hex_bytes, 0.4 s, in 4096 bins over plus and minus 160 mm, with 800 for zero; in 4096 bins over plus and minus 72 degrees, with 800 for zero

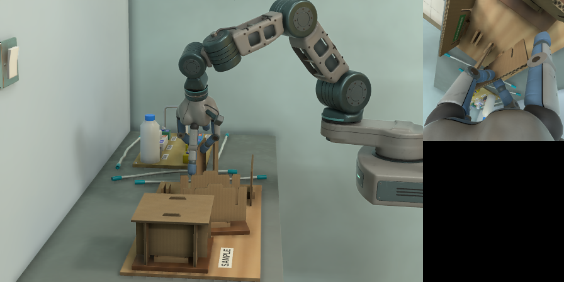R -25 502 1805, 5 94 33, -99 -1 17, 0, tips 0 -8 156, 107 0 152, 0 9 157, -101 0 154. Base. Camera 651, 0 26 97, 100 -1 0

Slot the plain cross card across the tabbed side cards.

7AF7F04827B185D5E7FF480080080080080080080080080080F800808800800800
